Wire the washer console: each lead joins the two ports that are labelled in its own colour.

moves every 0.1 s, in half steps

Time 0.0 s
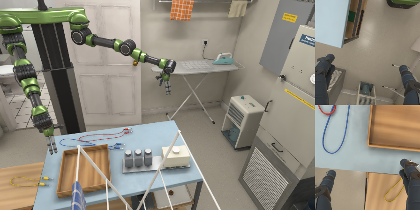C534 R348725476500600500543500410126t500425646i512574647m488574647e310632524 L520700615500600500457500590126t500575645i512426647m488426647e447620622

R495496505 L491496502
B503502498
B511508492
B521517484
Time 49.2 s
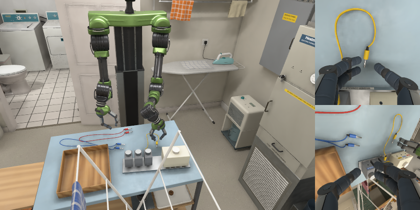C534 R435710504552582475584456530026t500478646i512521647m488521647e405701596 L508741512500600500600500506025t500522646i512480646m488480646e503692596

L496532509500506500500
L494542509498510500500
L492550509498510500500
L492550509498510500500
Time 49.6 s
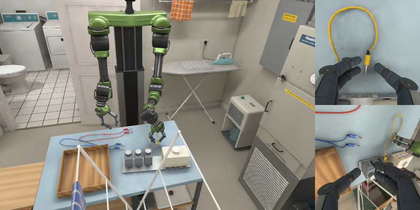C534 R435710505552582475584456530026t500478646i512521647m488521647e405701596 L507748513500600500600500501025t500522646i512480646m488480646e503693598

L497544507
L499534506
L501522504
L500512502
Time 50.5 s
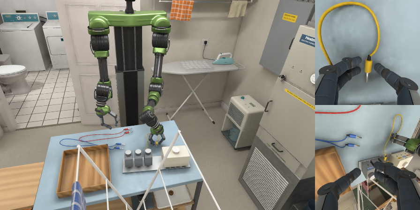C534 R435710505552582475584456530026t500478646i512521647m488521647e405701595 L507753513501600499600499499023t500521645i512481646m488481646e503694599

hold
Lt500495500i500504500m500505500
Lt500495500i500504500
Lt500495500i500504500m500505500
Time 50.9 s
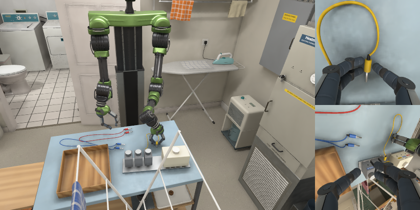C534 R435710505552582475584456530026t500478646i512521647m488521647e406701595 L507753513501600499600499499015t500518646i512485646m488486646e503694599

Lt500495500i500504500m500505500
Lt500495500i500504500m500505500
Lt500494500i500504500m500505500
Lt500498499i500500501m500501500
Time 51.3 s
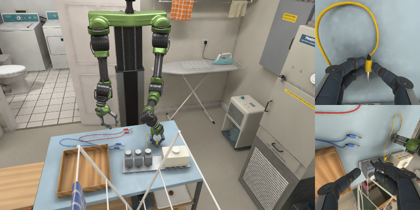C534 R435710505552582475584456530026t500478646i512521647m488521647e405701595 L507752513501600499600499499011t500516646i512488647m488489647e503694599

Lt500491496i500505498m500505497
Lt500484493i500511495m500511495
L499508504t500479490i500515493m500515493
Li500514494
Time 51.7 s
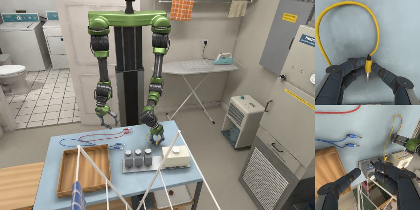C534 R435710505552582475584456530026t500478646i512521647m488521647e405701595 L507753513501600499600499499008t500514645i512489646m488490646e503694599

Lt500481491
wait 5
L501502504
L501496504
L501486504
L501470504
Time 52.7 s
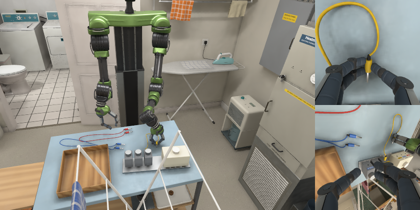C534 R435710504552582475584456530026t500478646i512521647m488521647e405701595 L507753513500600500600500499007t500514644i512489646m488490646e503694599

L500456502
L500448502
L500452502
L502462502
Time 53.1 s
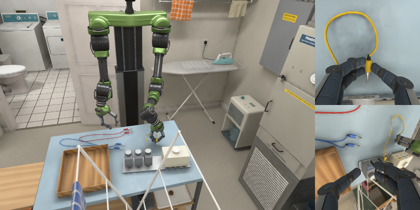C534 R435710505552582475584456530026t500478646i512521647m488521647e405701596 L507745513500600499600500499007t500514644i512489646m488490646e503694599

L502474502
hold
hold
L500498502
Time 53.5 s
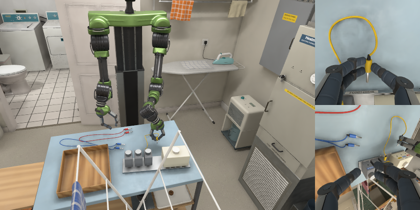C534 R435710504552582475584456530026t500478646i512521647m488521647e405701596 L507742513500600500600500499007t500514644i512489646m488490646e503694599

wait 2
L509496498500498502500
L518492491501496504500
L535486478500492508500t500482492i500515493m500515493
L549482467502488511500
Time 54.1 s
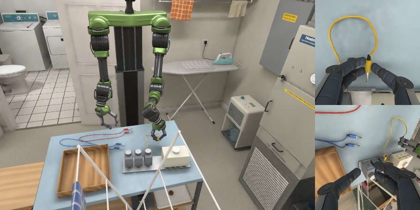C534 R435710505552582475584456530026t500478646i512521647m488521647e405701596 L510741511498600500600502501007t500514645i512489646m488490646e504693597

L557482456502486513500
L554486449502486513500
L542496449500490508500
L529504455
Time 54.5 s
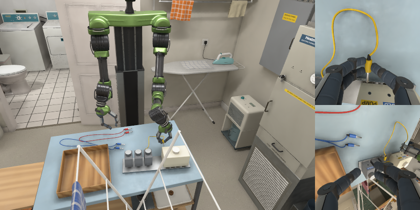C534 R435710504552582475585456530026t500478646i512521647m488521647e405701596 L518740503491600501599509508007t500514645i512489646m488490646e507688589

R500498502 L515508466500496502500
L506508477
L503504486
hold
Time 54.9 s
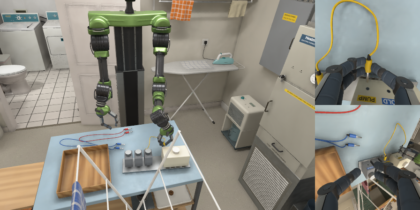C534 R435710504552582475584456530026t500478646i512521647m488521647e405701596 L519741499491600501599509510007t500514645i512489646m488490646e508685584

hold
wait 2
L503500496
L504502491502500500500
L505502483
